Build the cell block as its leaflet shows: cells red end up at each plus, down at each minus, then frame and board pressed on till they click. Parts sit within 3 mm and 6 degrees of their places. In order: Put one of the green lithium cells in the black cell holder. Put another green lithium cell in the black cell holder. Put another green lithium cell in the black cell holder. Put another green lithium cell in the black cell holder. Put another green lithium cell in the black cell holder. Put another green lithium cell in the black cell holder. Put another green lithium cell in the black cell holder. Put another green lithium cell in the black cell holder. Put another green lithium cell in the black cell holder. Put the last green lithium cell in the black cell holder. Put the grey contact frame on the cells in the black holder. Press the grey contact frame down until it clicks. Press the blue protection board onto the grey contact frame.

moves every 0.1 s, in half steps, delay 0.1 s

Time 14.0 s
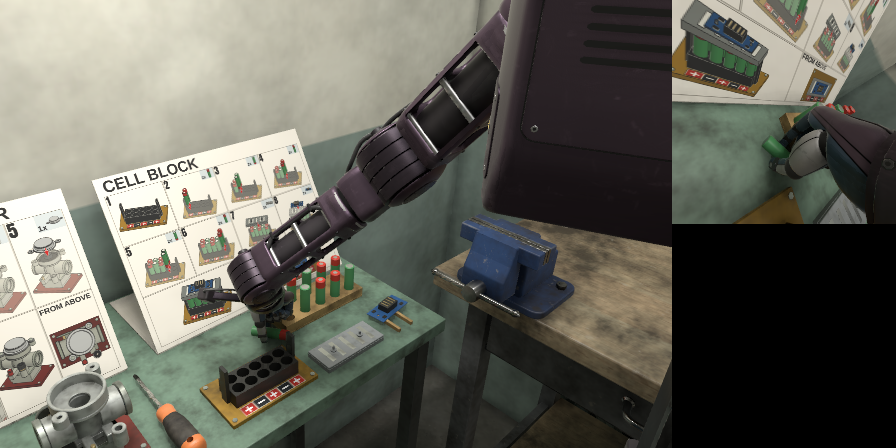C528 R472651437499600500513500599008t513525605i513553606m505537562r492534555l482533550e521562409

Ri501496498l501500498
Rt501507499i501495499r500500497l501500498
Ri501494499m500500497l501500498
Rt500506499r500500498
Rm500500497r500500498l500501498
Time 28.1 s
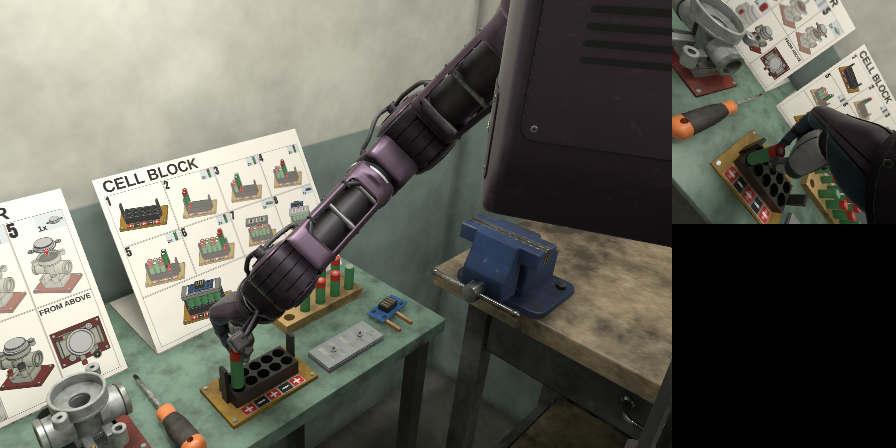C528 R467630399505599513420496559006t513525605i513551606m506537557r492535551l482534545e528557423

R501510498
R501510498
R501510498
R501510498
R499510497
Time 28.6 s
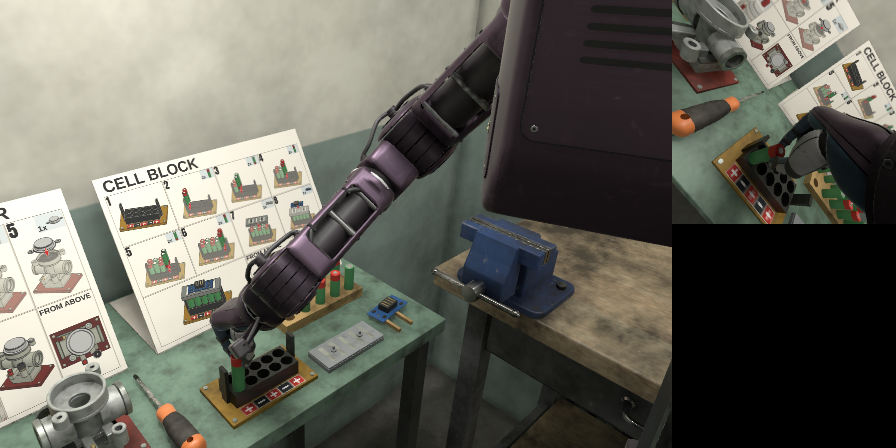C528 R467632400505599513420496559006t513525605i513551606m506537557r492535551l482534545e528558422

R499510497
R499510497t499506498i501493498
R499508497
R501508498
R501508498
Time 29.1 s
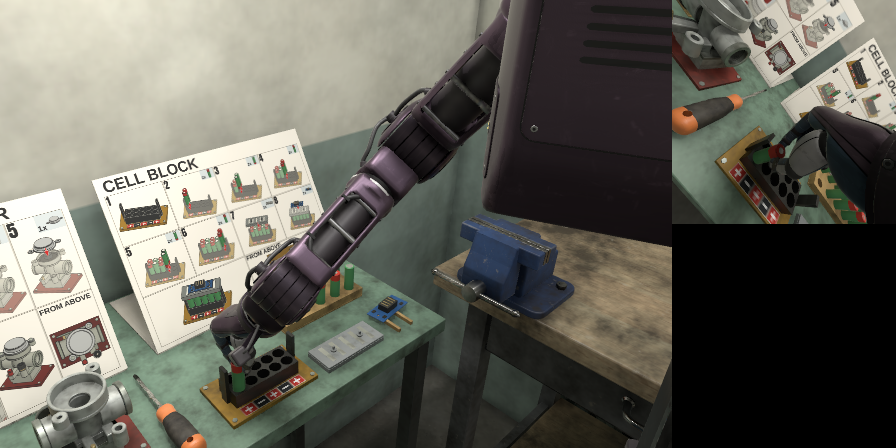C528 R467635399505599513420496559006t512525605i513550606m506537557r492535551l482534545e528559420

R501506498
hold
hold
Rt501503499i501497499
R501500498t500500501i500499500
R501498498t500498500i500502500
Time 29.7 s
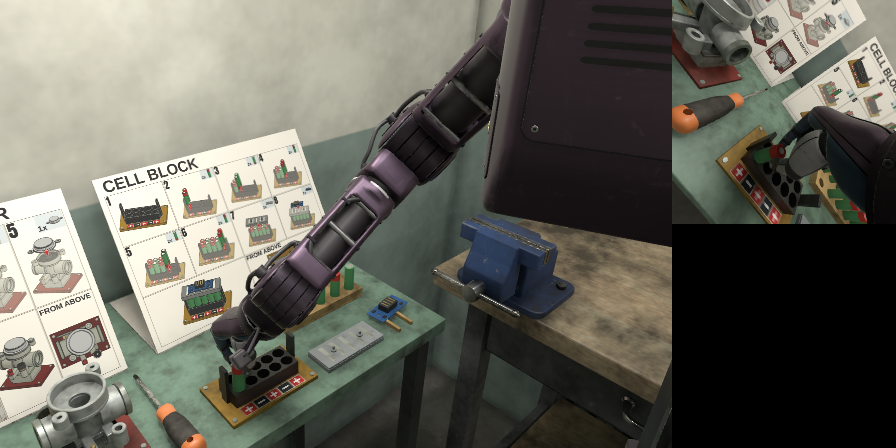C528 R467636399505599513420496559006t512525604i513550606m506537557r492535551l482534545e528559420

R501494498t500496500i499504500
R499476497t500490499i499513499m500500501r500500501l500500501e496486513
R501458503t500492499i499511499m500500502r500499502
R505448525497502501500t500496500i500507500r500499504l500500501
R513452549495504502500m499500504r500499503l500500501
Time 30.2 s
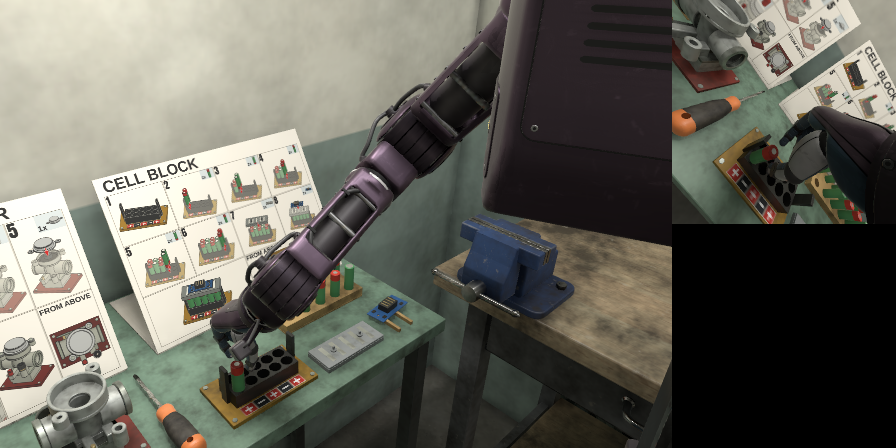C528 R467631400505599513420496559020t512517604i512561605m506537558r492535551l482534546e528557422

R520468577495506502500l500500501
R525488597495506502500i500499500r500500501l500500501e547462555
R529498608495506502500m500500501r500500501l500500501e548460551
R530500606494508504500l500500501e549462545
R528498606494508504500l500500501e548464538
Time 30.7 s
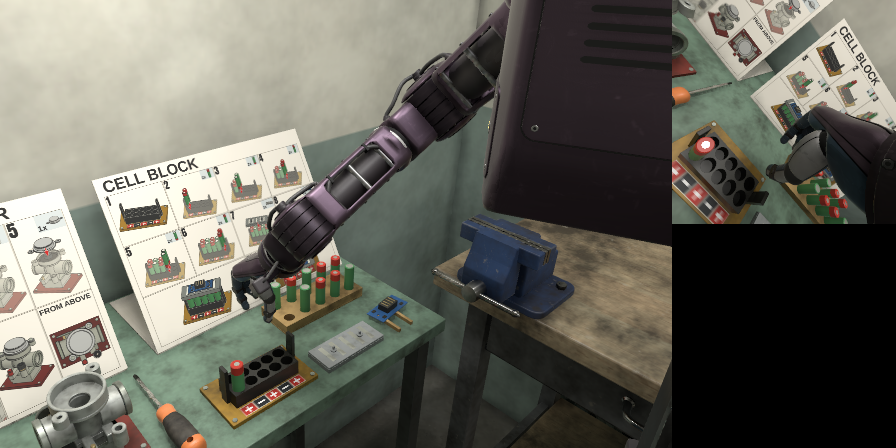C528 R472625420504600508422498563021t512516605i513562606m505537562r492534555l481534548e538548435

R528498606494506504500l501499502e542464532
R530498606495506502500
R527500603496506503500
R522510589496506503500
R519522570496506503500
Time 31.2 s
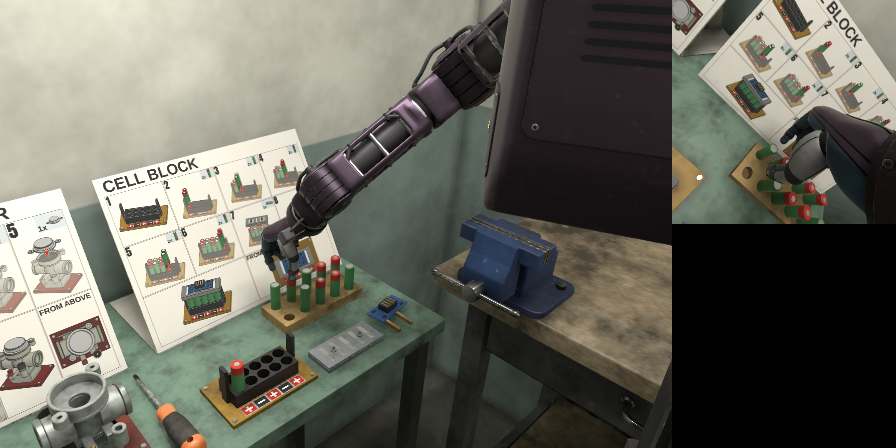C528 R479625448502600502426500568021t512516605i512562606m505537562r492534555l482533550e548540443

R512532539
R506532514499502502500
R500522500
R501508498
hold
